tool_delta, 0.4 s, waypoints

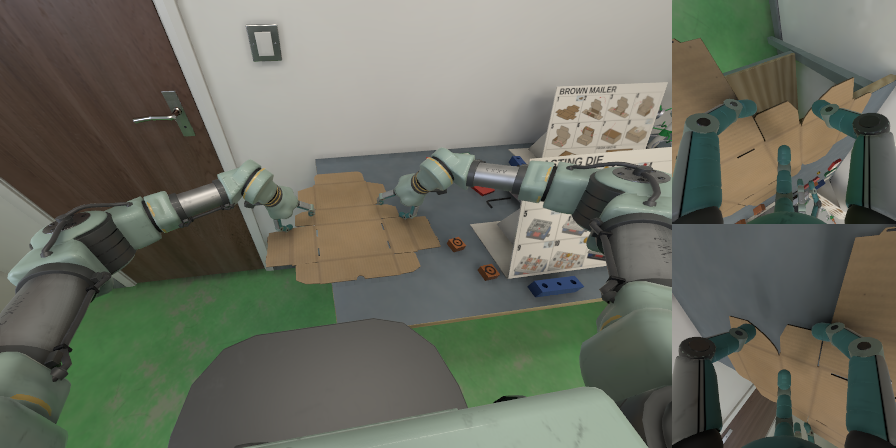R 188 523 561, -22 86 46, -45 33 -83, 72, tips 0 -44 147, 39 22 147, -38 22 146. L -121 528 513, 25 87 43, -47 -28 83, 71, tips 0 44 147, 38 -22 147, -38 -22 147. Base. Head -8 48. Camera 559, 0 75 67, 100 0 0

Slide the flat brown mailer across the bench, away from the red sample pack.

R530559467490494489506t500500500i507505500m499500500 L514437473505497505501t500500500i501500500m500500500 B500500500
